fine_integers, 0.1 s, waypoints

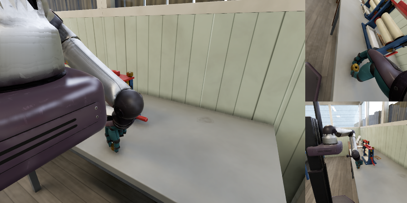R 318 87 17, 0 0 -100, 47 88 0, 21, tips 15 30 124, 24 64 125, 7 66 125, -10 40 59, -21 40 53. Base. Camera -15 -265 397, 79 47 -40, 52 -85 2
31787,8658,1689,7539,30483,10,2062,1527,2976,12426,2438,6439,12494,698,6637,12523,-957,4009,5877,-2130,4010,5338,0,0,0

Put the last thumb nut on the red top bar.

31839,8650,1837,7740,30442,4,601,1688,4946,11761,2266,5595,12230,624,5455,12046,-963,4086,5716,-2110,4063,5254,-7,70,2
